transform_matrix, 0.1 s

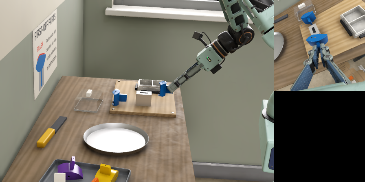R 371 -310 906, 69 12 -71, 2 -99 -14, 7. Base. Camera 215 1124 1427, 18 -92 -36, -98 -21 5
matrix: 0.719 0.024 0.695 0.371 -0.079 -0.990 0.116 -0.310 0.690 -0.139 -0.710 0.906; gripper: 0.007
base: 0.000 0.000 0.000

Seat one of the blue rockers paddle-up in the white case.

matrix: 0.666 -0.240 0.706 0.377 -0.429 -0.898 0.098 -0.318 0.611 -0.368 -0.701 0.924; gripper: 0.000
